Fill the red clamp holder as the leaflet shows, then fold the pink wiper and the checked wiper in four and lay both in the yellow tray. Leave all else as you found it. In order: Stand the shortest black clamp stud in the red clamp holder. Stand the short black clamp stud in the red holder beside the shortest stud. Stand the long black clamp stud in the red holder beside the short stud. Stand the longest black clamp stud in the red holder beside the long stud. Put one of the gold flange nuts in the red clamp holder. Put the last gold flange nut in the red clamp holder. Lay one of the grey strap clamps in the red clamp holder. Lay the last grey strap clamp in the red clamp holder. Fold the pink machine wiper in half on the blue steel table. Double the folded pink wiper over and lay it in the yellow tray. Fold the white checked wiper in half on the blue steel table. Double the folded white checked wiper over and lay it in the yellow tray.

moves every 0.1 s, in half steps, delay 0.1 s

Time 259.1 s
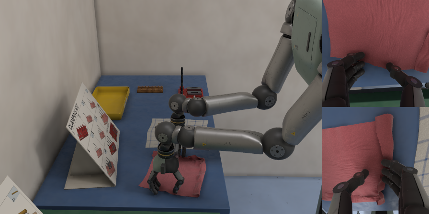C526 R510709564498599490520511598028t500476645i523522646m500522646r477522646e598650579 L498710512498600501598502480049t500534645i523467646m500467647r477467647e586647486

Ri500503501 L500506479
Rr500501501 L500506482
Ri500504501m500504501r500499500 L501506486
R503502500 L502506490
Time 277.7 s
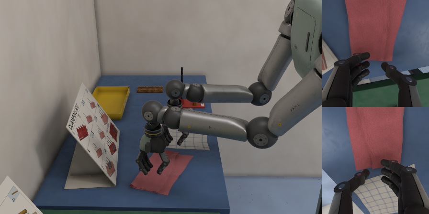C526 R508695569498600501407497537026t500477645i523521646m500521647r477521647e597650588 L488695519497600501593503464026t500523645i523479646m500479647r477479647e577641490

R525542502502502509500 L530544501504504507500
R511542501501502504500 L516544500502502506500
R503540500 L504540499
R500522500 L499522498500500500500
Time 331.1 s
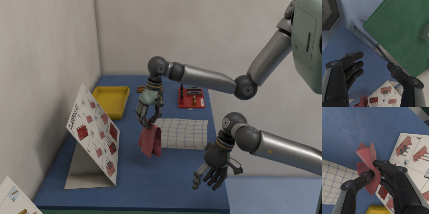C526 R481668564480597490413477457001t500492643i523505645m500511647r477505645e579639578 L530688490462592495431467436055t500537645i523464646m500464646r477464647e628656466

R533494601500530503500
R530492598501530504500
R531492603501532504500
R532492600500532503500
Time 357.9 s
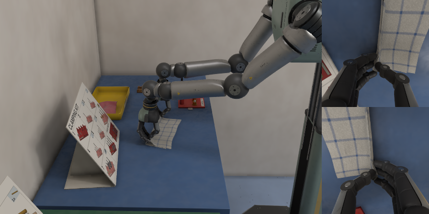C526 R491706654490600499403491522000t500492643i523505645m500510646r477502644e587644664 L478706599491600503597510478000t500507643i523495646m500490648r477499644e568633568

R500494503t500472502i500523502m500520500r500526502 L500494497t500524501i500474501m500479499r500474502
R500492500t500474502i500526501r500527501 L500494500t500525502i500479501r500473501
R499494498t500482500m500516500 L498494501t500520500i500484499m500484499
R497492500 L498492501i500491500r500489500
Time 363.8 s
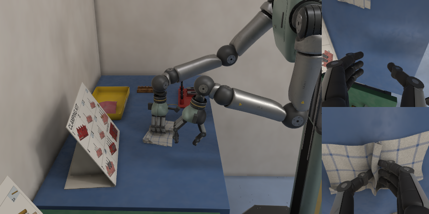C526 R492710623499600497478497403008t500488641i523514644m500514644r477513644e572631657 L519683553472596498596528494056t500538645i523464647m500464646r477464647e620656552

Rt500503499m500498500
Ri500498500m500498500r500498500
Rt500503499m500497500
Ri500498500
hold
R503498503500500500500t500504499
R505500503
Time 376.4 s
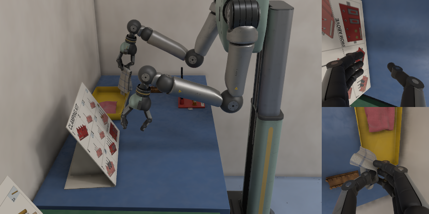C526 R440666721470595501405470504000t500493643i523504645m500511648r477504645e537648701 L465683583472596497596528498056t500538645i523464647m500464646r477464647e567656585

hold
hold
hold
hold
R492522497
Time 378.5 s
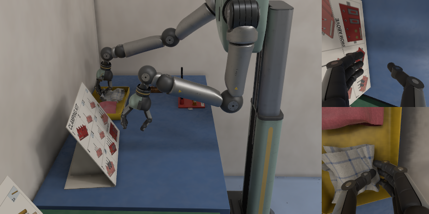C526 R407703720479598501402479504000t500493643i523505645m500511648r477504645e506622712 L465683583472596497596528498056t500538645i523464647m500464646r477464647e567656585

R500492500500500503500t500484502i500515501m500513500r500515501
R500494500m500509500
R499494498500500503500m500504500
R492486499501500507500t500498500m500501500
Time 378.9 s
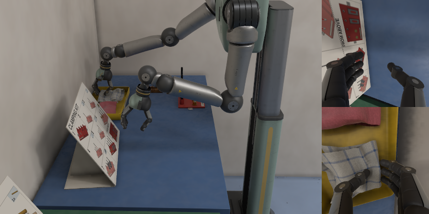C526 R406703720478598501403478504027t500477645i523521647m500522647r477520646e506622712 L465683583472596497596528498056t500538645i523464647m500464646r477464647e567657585

R489480499501500510500r500501500
R492468499501500510500
R497458500502500509500t500498500i500502500m500501500r500502500
R510452496t500495500i500505500m500505500r500505500
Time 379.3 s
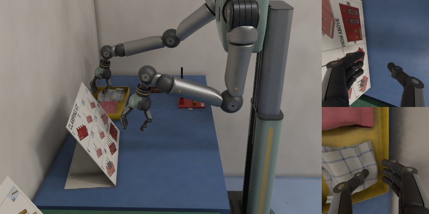C526 R403699720472596501404472504030t500476645i523523647m500523647r477522647e508625712 L465683583472596497596528498056t500538645i523464647m500464646r477464647e567657585

R527452492t500492500i500508500m500508500r500508500
R552456484500500503500t500491500i500509500m500509500r500509500
R573462474501498507500
R589466468501498510500
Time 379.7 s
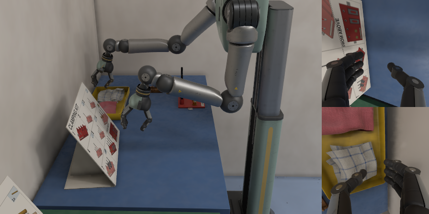C526 R408689719469595502405469504042t500469645i523530647m500530647r477529647e517634711 L465683583472596497596528498056t500538645i523464647m500464646r477464647e567656585

R594464465499498508500
R593466464499498508500
R582470466501500507500
R564478473500500506500
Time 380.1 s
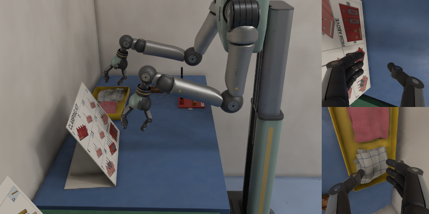C526 R428681712462592502408462502049t500466645i523533647m500533647r477533647e538648706 L465683583472596497596528498056t500538645i523464647m500464646r477464647e567656585

R545484482
R522492492
R507498496500498500500
hold
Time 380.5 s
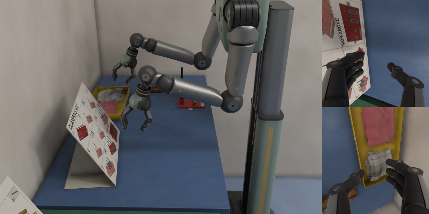C526 R438678707459591502409459503050t500466645i523533647m500533647r477533647e547652703 L465683583472596497596528498056t500538645i523464647m500464646r477464647e567656585

R503500500500500500500
R499500498t500498500i500501500m500502500r500502500
R487510485498500491500t500495500i500505500m500505500r500505500
R470522468497500481500t500494500i500506500m500506500r500506500
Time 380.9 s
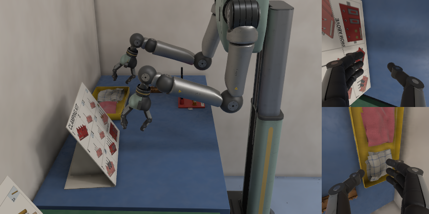C526 R438678707459591501409459502050t500465645i523533647m500533647r477533647e548652703 L465683583472596497596528498056t500538645i523464647m500464646r477464647e567656585

R455530454497502476500
R448534450498502473500
R447536448498502470500
R451536450499502472500
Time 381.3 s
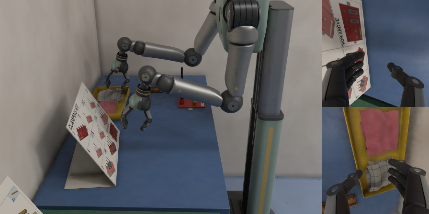C526 R429685698476597500403476504060t500460645i523539647m500539647r477538647e532645702 L465683583472596497596528498056t500538645i523464647m500464646r477464647e567656585

R462536459500500479500
R472538471501500486500
R483538483501500492500
R489538491500500494500
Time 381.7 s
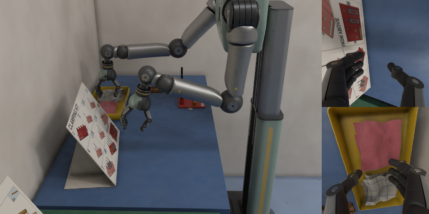C526 R420693689493600500400493504061t500460645i523539647m500539647r477539647e514632698 L465683583472596497596528498056t500538645i523464647m500464646r477464647e567657585

R495538497
R496538501
R496538501
R497530500
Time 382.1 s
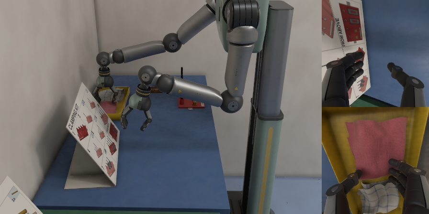C526 R417702688496600500400496504061t500460645i523539647m500539647r477539647e508625698 L465683583472596497596528498056t500538645i523464647m500464646r477464647e567657585

R500516500
R503504500
hold
R506494500
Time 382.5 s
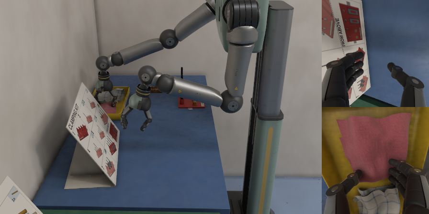C526 R416707688496600500400496504061t500460645i523539647m500539647r477539647e505621697 L465683583472596497596528498056t500538645i523464647m500464646r477464647e567656585

R504472502
R505448503
R506440510500500503500
R511446522498500504500
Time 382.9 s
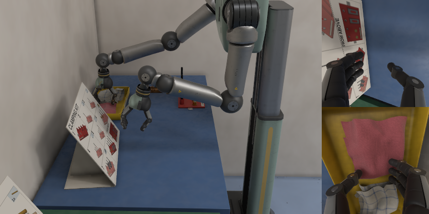C526 R416702688496600500400496504061t500460645i523539647m500539647r477539647e507624698 L465683583472596497596528498056t500538645i523464647m500464646r477464647e567657585

R518456542500500506500
R526468560501498510500
R531474572501498513500
R530476574502498511500
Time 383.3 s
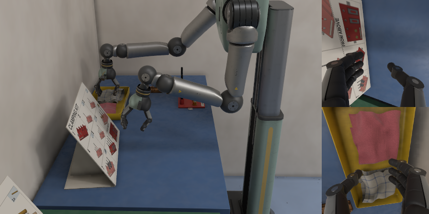C526 R419692697490600500401490503061t500460645i523539647m500539647r477539647e516634702 L465683583472596497596528498056t500538645i523464647m500464646r477464647e567657585

R524480561502498509500
R517486541501500507500
R510492521
hold
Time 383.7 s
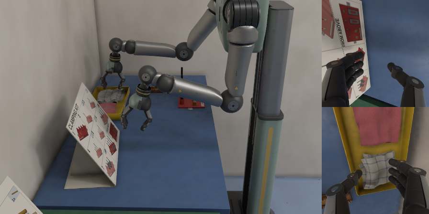C526 R424688710483598501402483502061t500460645i523539647m500539647r477539647e524640706 L465683583472596497596528498056t500538645i523464647m500464646r477464647e567656585

hold
hold
hold
R497504521502494496500
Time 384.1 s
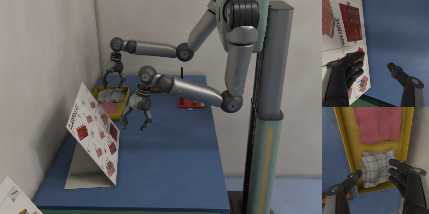C526 R425688710482598501402482503061t500460645i523539647m500539647r477539647e525641706 L465683583472596497596528498056t500538645i523464647m500464646r477464647e567656585

R491512545501488492500
R486518560501484489500
R484520567502482487500
R486520563501484489500
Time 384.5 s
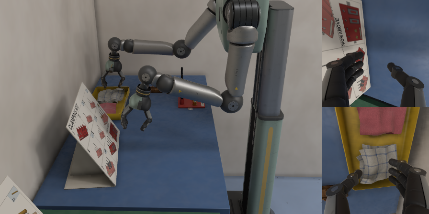C526 R423691719488599500401488495061t500460645i523539647m500539647r477539647e520636710 L465683583472596497596528498056t500538645i523464647m500464646r477464647e567657585

R489522552499486493500
R495526536499490496500
R499530520500494497500
R501534510
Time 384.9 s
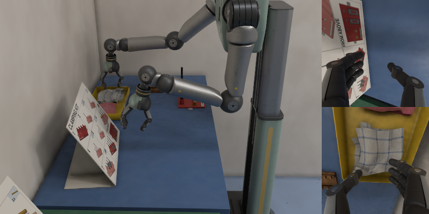C526 R420696730495600499401495484061t500460645i523539647m500539647r477539647e512627717 L465683583472596497596528498056t500538645i523464647m500464646r477464647e567657585

R503536503
R503534500500500500500
R504530499
R504516499
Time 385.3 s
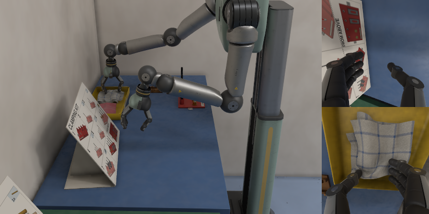C526 R419705732496600499402496483061t500460645i523539647m500539647r477539647e508623719 L465683583472596497596528498056t500538645i523464647m500464646r477464647e567657585

hold
R504498499
R504494499
R502472499
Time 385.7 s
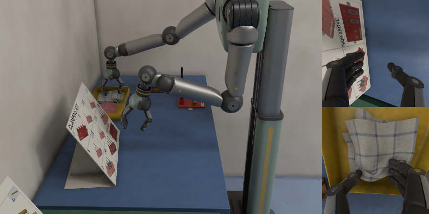C526 R419707732496600500402496483061t500460645i523539647m500539647r477539647e507622719 L465683583472596497596528498056t500538645i523464647m500464646r477464647e567656585

R503450497
R506436492500500503500
R514436485500502506500t500498500i500502500m500502500r500501500
R525444470502506511500t500495500i500505500m500505500r500505500
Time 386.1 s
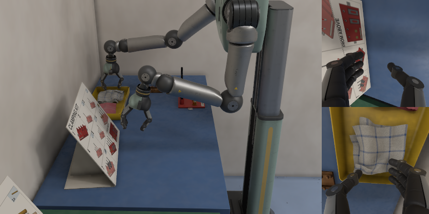C526 R420697731494600500402494483061t500460645i523539647m500539647r477539647e511627718 L465683583472596497596528498056t500538645i523464647m500464646r477464647e567657585

R537454454503510519500t500491500i500508500m500508500r500508500
R546458441501514526500i500508500m500508500r500508500
R553456435501514528500i500505500m500505500
R554458434498514528500
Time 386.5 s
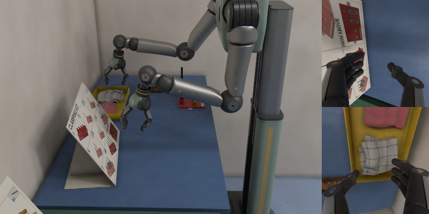C526 R428686721479598502403479491076t500452645i523547647m500547647r477546647e526641710 L465683583472596497596528498056t500538645i523464647m500464646r477464647e567657585

R551462437495514528500
R539470450496510522500
R526480466496506514500
R513490481497502508500
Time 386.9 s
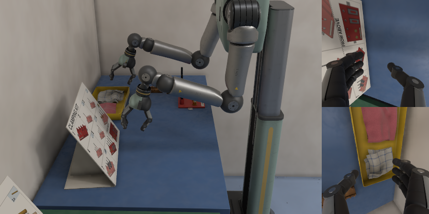C526 R437679709461592502408461500079t500451645i523548647m500548647r477548647e545651704 L465683583472596497596528498056t500538645i523464647m500464646r477464647e567656585

hold
R502498499
hold
hold
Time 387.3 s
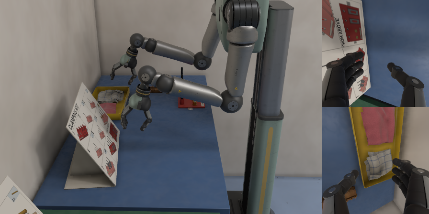C526 R438678707459591501409459501079t500451645i523548647m500548647r477548647e548652703 L465683583472596497596528498056t500538645i523464647m500464646r477464647e567656585

hold
hold
hold
hold
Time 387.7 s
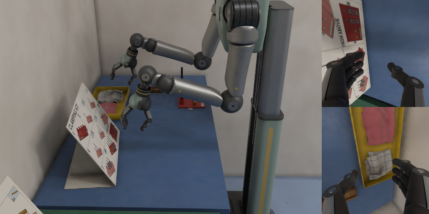C526 R438678707459591501409459501079t500451645i523548647m500548647r477548647e548652703 L465683583472596497596528498056t500538645i523464647m500464646r477464647e567656585

hold
hold
hold
hold
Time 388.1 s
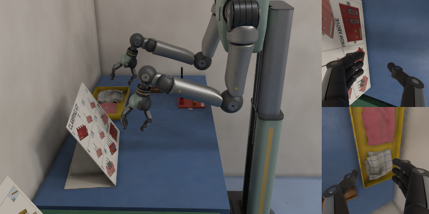C526 R438678707459591501409459501079t500451645i523548647m500548647r477548647e548652703 L465683583472596497596528498056t500538645i523464647m500464646r477464647e567656585

done
